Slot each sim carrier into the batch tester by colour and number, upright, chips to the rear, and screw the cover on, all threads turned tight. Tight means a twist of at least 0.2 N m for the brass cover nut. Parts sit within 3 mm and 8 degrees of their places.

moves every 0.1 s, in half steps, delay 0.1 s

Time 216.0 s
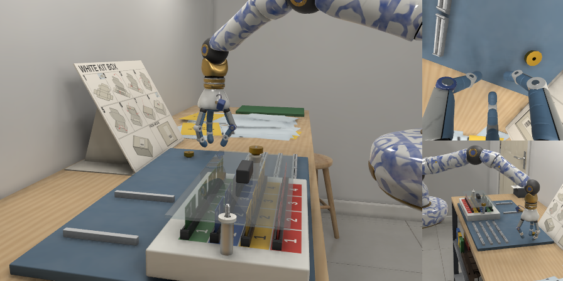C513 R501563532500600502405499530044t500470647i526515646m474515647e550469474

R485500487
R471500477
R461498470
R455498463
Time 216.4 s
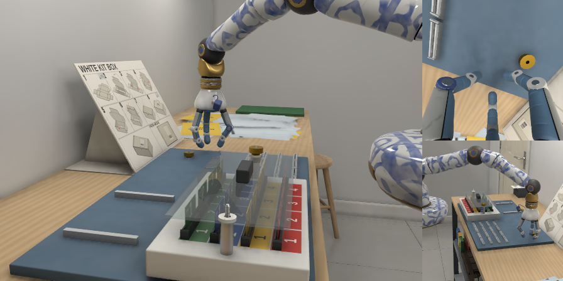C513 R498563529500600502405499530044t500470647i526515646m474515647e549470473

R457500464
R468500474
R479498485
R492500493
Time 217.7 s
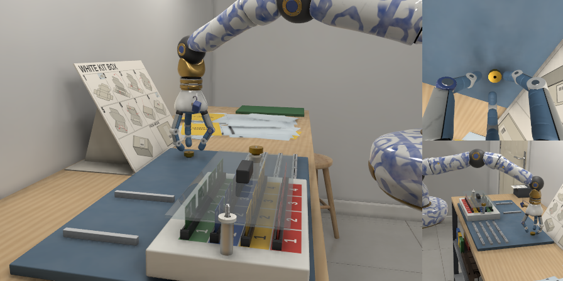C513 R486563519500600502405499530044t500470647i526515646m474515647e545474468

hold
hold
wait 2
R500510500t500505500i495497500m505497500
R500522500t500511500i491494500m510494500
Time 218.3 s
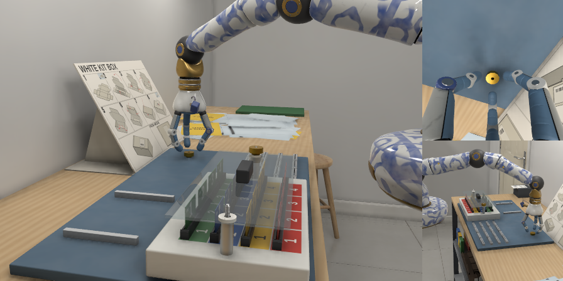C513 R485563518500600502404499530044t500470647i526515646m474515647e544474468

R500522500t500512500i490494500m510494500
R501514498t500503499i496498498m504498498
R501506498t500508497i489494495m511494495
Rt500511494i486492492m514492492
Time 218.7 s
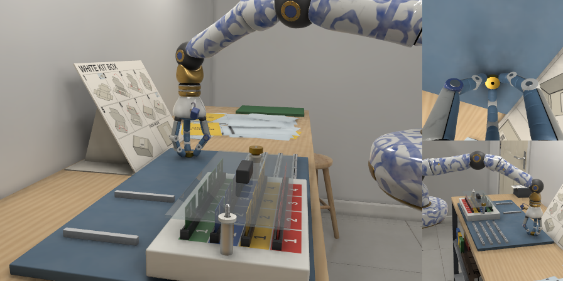C513 R485567518500600502404499530025t500480647i518511647m483510647e544477468

Rt500511496
Ri487493494
Rm512493494
R500498500
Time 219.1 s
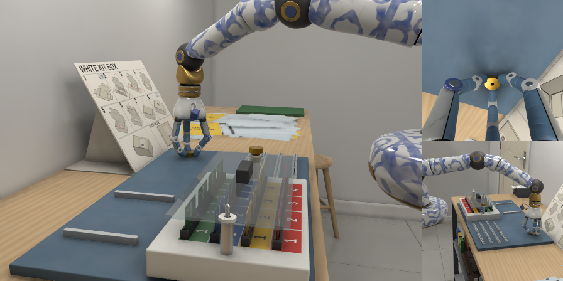C513 R485568518500600502404499530022t500481646i516510645m484509645e544477468

R500488500
R499472496
R501450482500496500500
R504434466500492500500
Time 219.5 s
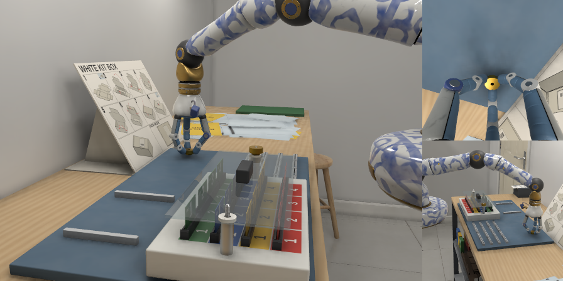C513 R485565518500600502404499530022t500481646i516510645m484509645e544475468

R507434442500482500500t500510495i487492493m513492493e507426450
R510442419499470498500e511424436
R512456405499456498500t500512494i485491492m515491492e515426436
R512470397501442498500t500513494i483490491m517490491
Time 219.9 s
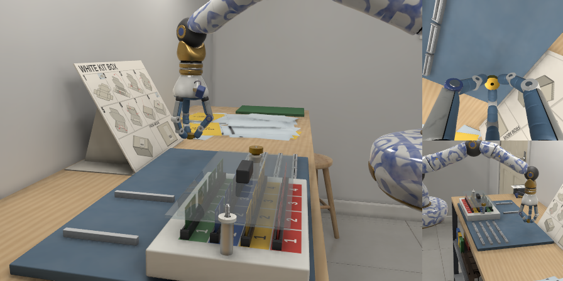C513 R486551506499600502401499516022t500481646i516510645m484509645e546459457

R513482395501428498500t500514493i482489490m518490490
R511488393501418498500
R513490395501412498500
R513490395499410498500
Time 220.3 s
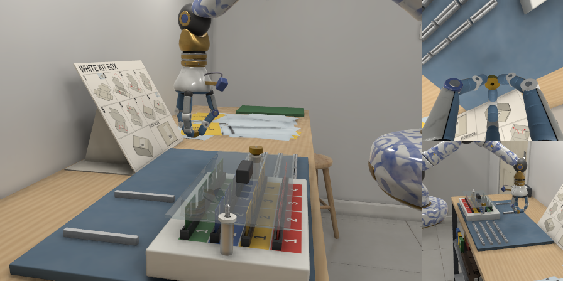C513 R489547483499600502407500465021t500481646i516509645m485509645e551445445

R513490395499410498500
R513490395500410500500
R513490393500408500500
R512490397501408498500m516489490
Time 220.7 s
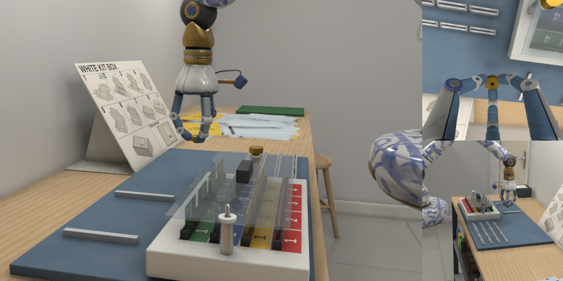C513 R492545463499600502444501417021t500481646i516509645m485509645e558436438

R512490397499410498500e517484472
R512490397499410498500
R513490395500410500500
R513490395500410500500
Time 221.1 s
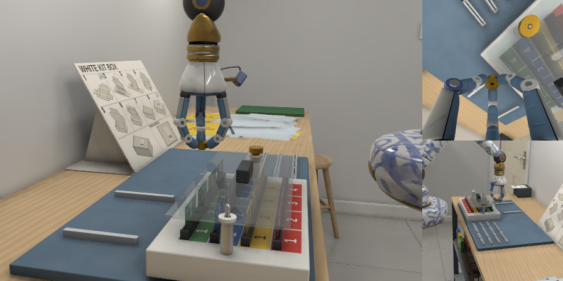C513 R496543436499600502519502402021t500481646i516509645m485509645e562432432

R512490397501410498500
R512492397501410498500
R512492397498412499500
R512490397498418499500
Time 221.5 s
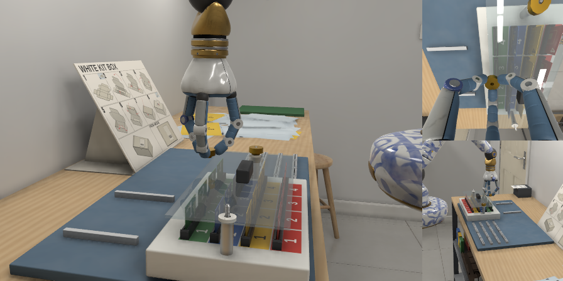C513 R499541413499600502578502438021t500481646i516509645m485509645e564430428

R512490397500428500500
R513492395500440500500
R513492395498454499500e493512460
R512494397498466499500t500512494i486491492m513490492
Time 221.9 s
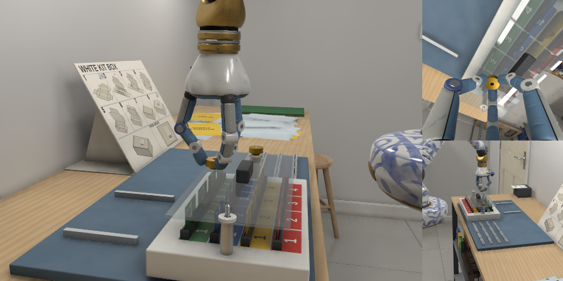C513 R502539390499600502599501489021t500481646i516509645m485509645e563432422

R512496405498482499500t500510496i489492494m510492495
R510502417500492500500
R506506443
R503510468i489493494m512493494
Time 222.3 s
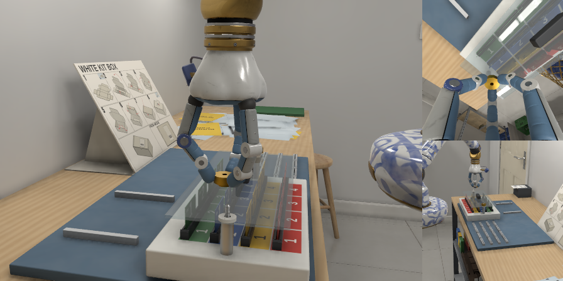C513 R504538371499600501600501506022t500480646i516509645m484508645e561436412

R502506488
R501502498498500499500
hold
hold
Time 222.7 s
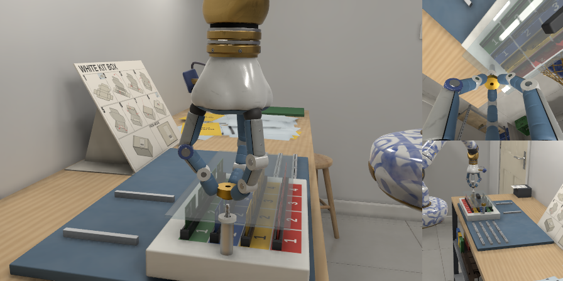C513 R505540364499600502600501507022t500480646i516509645m484509646e560437410

hold
R500506500
R500512500
R500514500
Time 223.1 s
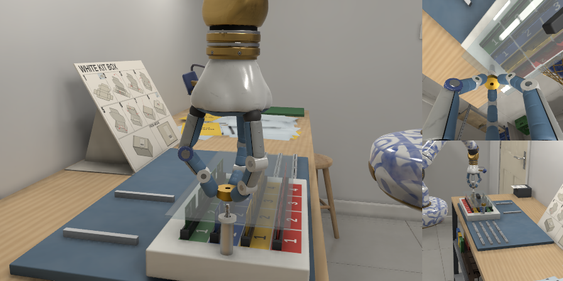C513 R505541364499600501600500507022t500480646i516509645m484509646e560438410

R502512501
R502506501
hold
hold
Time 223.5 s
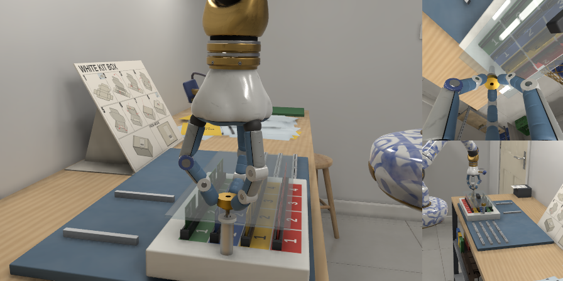C513 R505543364499600501600501507022t500480646i516509645m484509646e559438410

R500504500
R500510500
R500510500
R500506500500504500500
R502502501500524500500
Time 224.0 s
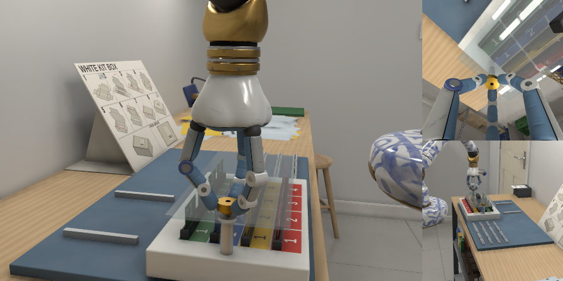C513 R505545364499600501600500507022t500480646i516509645m484509646e559439409

R502502501500550500500
R502502501500580500500t500512494i487492493m513491492
R502502501500602500500t500514493i485491492m514490491
R501502502500612500500t500516492i483490491m516489490e518496468
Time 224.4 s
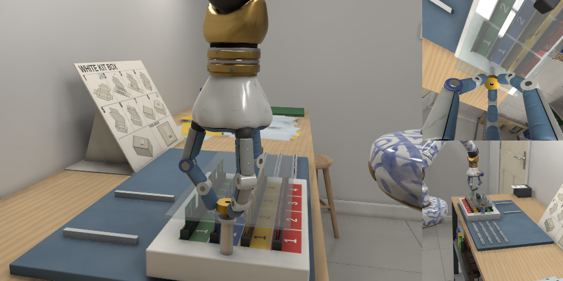C513 R505545364499600501595501470021t500480646i516508645m485509645e560439407

R501502502500616500500
R501502502500616500500t500515493
R501502502501616498500
R503502503501616498500
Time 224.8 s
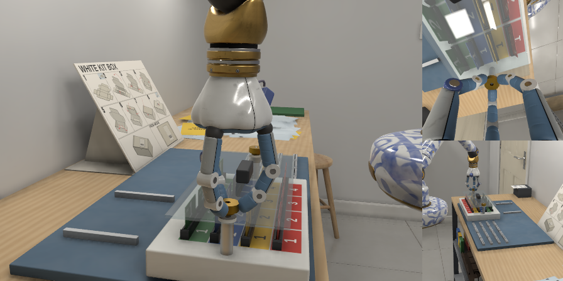C513 R505545364499600501539501408021t500481645i515509645m484509645e564438401

R503504503500616500500
R503504503500614500500
R503504503501614498500m517487490e517506465
R503504503502616499500
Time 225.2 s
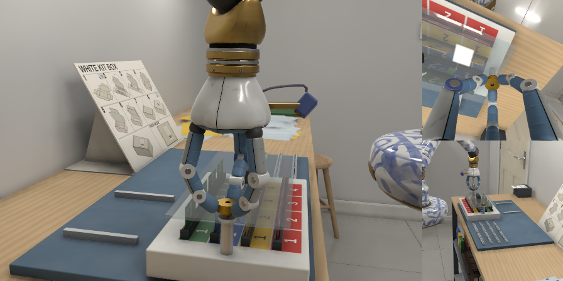C513 R505545364499600500454500411021t500482645i515510645m484509645e567438396

R506504502502616499500
R506504502501616498500
R505506504500614500500
R506506502502616501500
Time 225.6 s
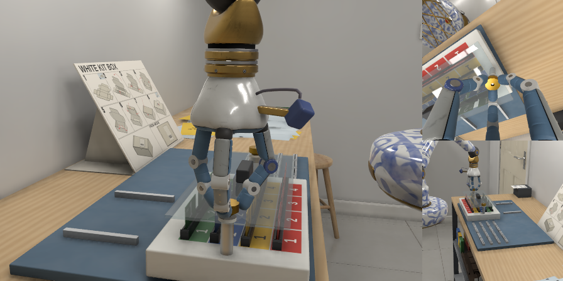C513 R505545364499600501402500478021t500482645i516510645m484510645e570440389

R506506502502616499500
R506506502501614498500t500513494i483487490e516516467
R506506502501616498500
R506506502501616498500
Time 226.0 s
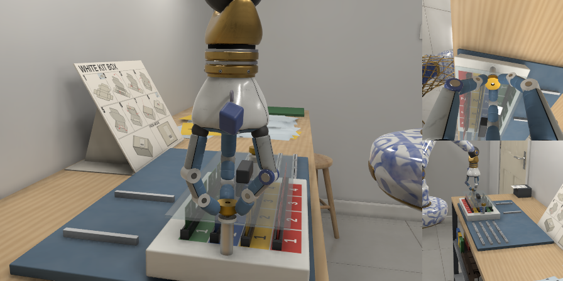C513 R505545364499600501421499561021t500482645i517509646m486510645e574442383

R504506501502616499500t500514493i481490489m513486490
R504508499502614499500
R504508499502614501500e516524467
R504508501502616501500e516526467
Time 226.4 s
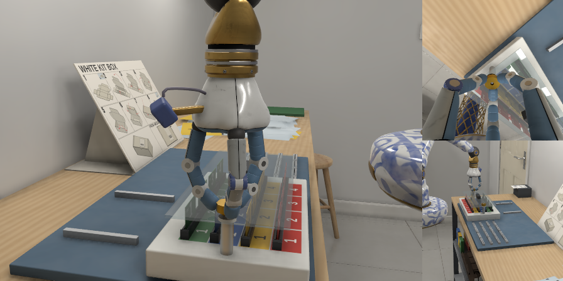C513 R505545364499600501496499600021t500481646i517508645m486509645e577445377

R504506501501612498500i482492491m513487492e511526470
R502508501501590498500
R502508501502564499500
R502506501502536499500
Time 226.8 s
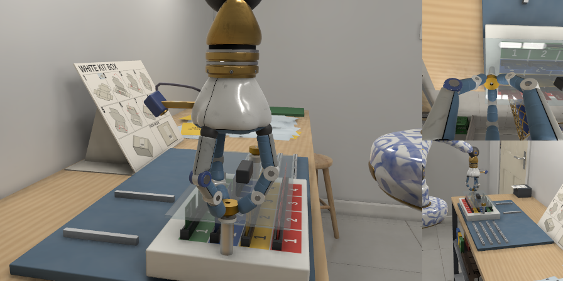C513 R505544364499600501569500572021t500480646i516508645m485508645e580450371

hold
hold
Rt500512495i488493494m511491494
R502508501500496500500t500504498i496498498m504497498
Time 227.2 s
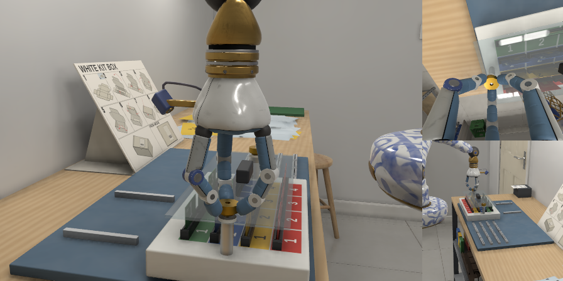C513 R505544364499600501580500560021t500480646i515509645m484507645e580451370

R502506501500476500500t500499500i501500500m499500500
R502506501501450498500t500499500i501501500m499501500
R502506501501418498500t500498500i501501500m499501500
R502502501498394499500i501501500m499502500
